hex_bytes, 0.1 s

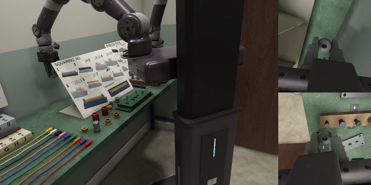R 77 307 1193, 0 100 -1, -92 0 40, 26. L -475 258 987, -2 100 2, -92 -2 38, 25. Base. Camera 1263, -3 37 93, 100 8 0

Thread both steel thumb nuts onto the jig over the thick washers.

6967FD7FC801803734E4F7E57AD6CC7A37F4801E4B800800800
